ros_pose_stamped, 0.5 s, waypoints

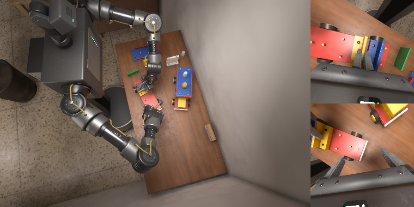R 422 -216 138, 18 29 -94, 84 -54 0, 110. L 351 -41 90, -31 -14 -94, -41 91 1, 7. Camera 402 -460 1310, 2 24 -97, 100 -7 0
right_pose: {position: {x: 0.4222, y: -0.2160, z: 0.1384}, orientation: {x: -0.865, y: -0.472, z: -0.151, w: 0.083}}
right_gripper: {position: 0.1100}
left_pose: {position: {x: 0.3514, y: -0.0411, z: 0.0900}, orientation: {x: 0.209, y: -0.963, z: 0.034, w: 0.169}}
left_gripper: {position: 0.0068}

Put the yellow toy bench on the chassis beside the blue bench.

right_pose: {position: {x: 0.4220, y: -0.2157, z: 0.1387}, orientation: {x: -0.865, y: -0.472, z: -0.151, w: 0.083}}
left_pose: {position: {x: 0.3517, y: -0.0413, z: 0.0834}, orientation: {x: 0.210, y: -0.962, z: 0.034, w: 0.169}}
left_gripper: {position: 0.0003}
